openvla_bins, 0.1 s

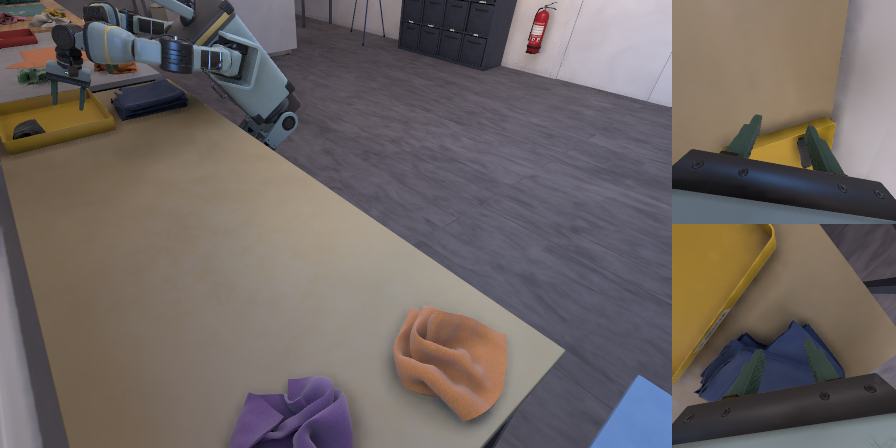R -970 -676 1669, -1 79 61, -9 -61 79, 54. L -869 -391 1244, -35 81 47, -87 -10 -48, 60. Base. Camera 626, 0 -79 -61

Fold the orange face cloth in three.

128 128 128 128 128 128 126 128 128 128 128 128 128 140 127 138 129
